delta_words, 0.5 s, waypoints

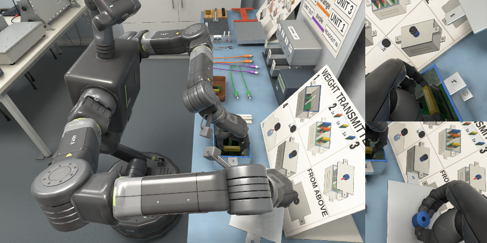R 155 529 253, 1 100 0, 80 -1 60, 19, tips 15 29 124, 24 64 125, 6 62 125, -11 43 56, -22 41 51. L 124 594 465, 0 100 2, -100 0 8, 32, tips 15 -14 124, 15 -79 126, 6 -45 63, -10 -43 56, -22 -42 51. Base. Camera 669, -4 71 70, 100 6 0

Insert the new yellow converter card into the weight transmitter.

R up 1 close 14t503519495i498488496m500495498r500500500l501499501 L down 12 away 1 tipaway 0 close 14t503469492i504531491m500500500r500500500l501501501 B500500500
